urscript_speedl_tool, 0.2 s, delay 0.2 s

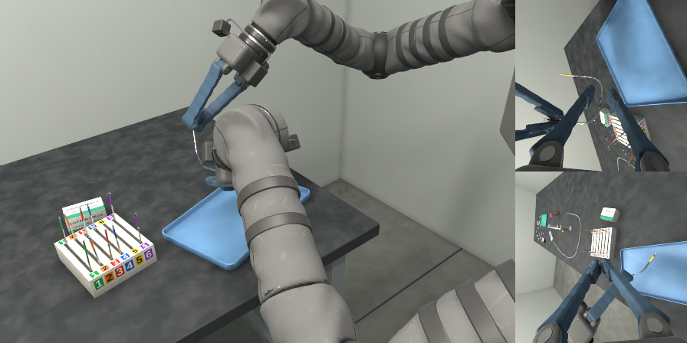R -133 345 737, -68 69 -24, 37 61 70, 1. L -103 432 716, -31 62 72, -1 76 -66, 26. Camera 585, -3 53 85, 100 6 0

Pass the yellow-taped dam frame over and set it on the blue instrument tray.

speedl(in_tool([0.000, 0.000, 0.000, 0.00, 0.00, 0.00]), a=5) # right
rq_move(255) # right
speedl(in_tool([0.000, 0.000, 0.000, 0.00, 0.00, 0.00]), a=5) # left
rq_move(254) # left
